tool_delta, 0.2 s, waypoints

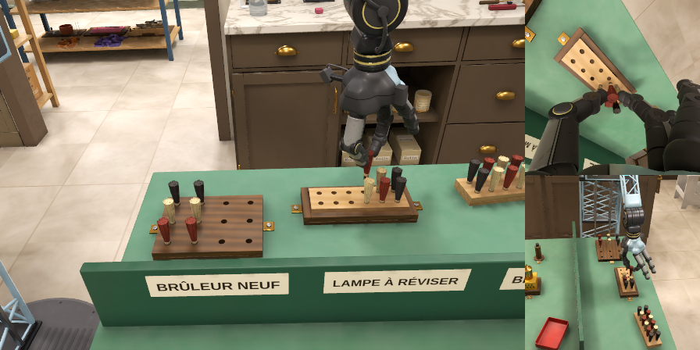R 186 447 683, 9 100 4, 70 -9 71, 15, tips 0 -20 176, 30 111 167, 0 18 178, -30 111 167. Base. Camera 574, -2 59 81, 100 4 0

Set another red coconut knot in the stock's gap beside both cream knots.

R501496520500500500485t500503499i500500500m500496499r500500500 B500500500
